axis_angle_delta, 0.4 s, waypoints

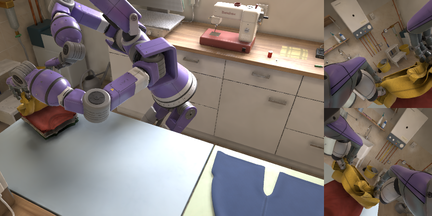R 455 -48 192, 13 -15 -98, 58 -79 20, 0, tips 17 46 122, 21 58 126, 4 53 124, -13 49 121. L 589 -7 181, 4 -21 -98, -44 88 -21, 4, tips 19 -30 124, 21 -51 126, 4 -46 125, -13 -47 122. Base. Camera 480 1115 850, -34 -71 -61, -90 44 0

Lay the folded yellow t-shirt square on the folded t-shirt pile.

right position: -2.6 5.3 -5.5; rotation: -0.92 -0.39 0.00 6.3; thumb: 0.3 2.9 -1.7; index: -0.1 -2.5 -1.1; middle: 0.1 -0.9 -0.4; ring: 0.0 0.0 0.0
left position: -2.3 4.7 -4.8; rotation: -0.90 -0.44 -0.03 6.1; gripper: 0.0; thumb: 0.0 -3.7 -1.7; index: -0.3 2.6 -1.3; middle: 0.1 0.9 -0.6; ring: 0.0 0.0 0.0
base: 0.0 0.0 0.0
